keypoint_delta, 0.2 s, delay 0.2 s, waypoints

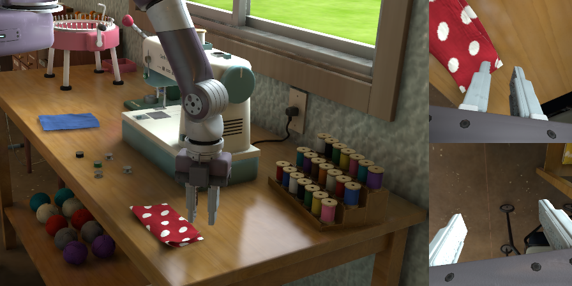R -368 290 776, 0 100 0, 75 0 66, 94. L -2 500 963, 1 100 -1, 98 -1 -20, 28. Camera 1299, 1 35 94, 100 -4 0

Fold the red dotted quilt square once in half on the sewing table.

R501500500500500500500500500 L501501500497500500497499500
